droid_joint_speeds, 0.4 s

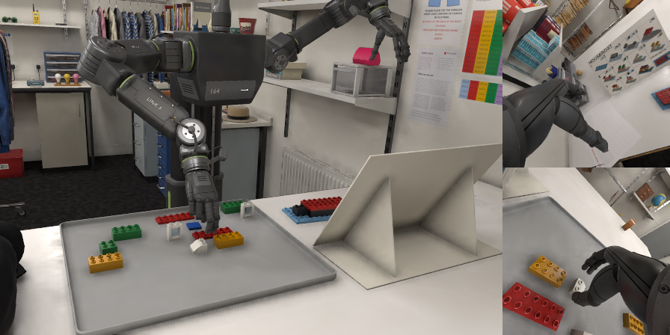R joints 94 59 -124 96 45 -42 80, 564 -348 64, 0 0 -100, 97 -24 0, 42, tips 12 12 104, 20 67 105, 5 67 105, -8 34 56, -18 33 50. L joints -17 124 36 108 103 -63 40, 499 297 424, 0 0 -100, -100 0 0, 81, tips 13 10 103, 18 -89 104, 3 -89 105, -11 -90 102, -24 -88 86. Torso joints 891. Base. Camera 1326 -808 471, -76 58 -29, 59 81 5

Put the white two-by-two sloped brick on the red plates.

[-0.08, 0.00, 0.01, -0.09, -0.02, 0.08, -0.01, 0.48, 0.000, 0.000, 0.000, 0.000, 0.000, 0.000, 0.000, 0.000, 0.000, 0.000, 0.000, 0.000, 0.000, 0.000, 0.000, 0.00, 0.00, 0.00, 0.00, 0.00, 0.00, 0.00, 0.00, 0.000, 0.000, 0.000, 0.000, 0.000, 0.000, 0.000, 0.000, 0.000, 0.000, 0.000, 0.000, 0.000, 0.000, 0.000, 0.000, 0.000, 0.000, 0.000]
